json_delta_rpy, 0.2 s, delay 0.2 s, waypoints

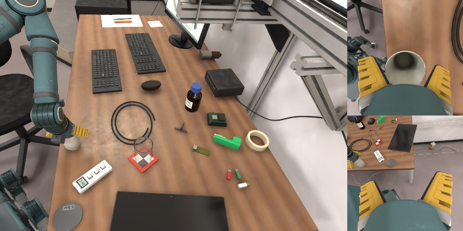R 401 -16 323, 42 65 -63, 85 -53 2, 87. L 202 442 70, -23 26 -94, 75 66 0, 87. Camera 771 254 757, -37 58 -73, 77 63 11

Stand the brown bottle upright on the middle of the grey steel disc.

{"right": {"position": {"x": 0.0, "y": -0.2, "z": 0.0}}, "left": {"position": {"x": 3.4, "y": 0.3, "z": 26.9}, "rotation": {"roll": 0.0, "pitch": 0.0, "yaw": -0.7}, "grip": 0.99}}
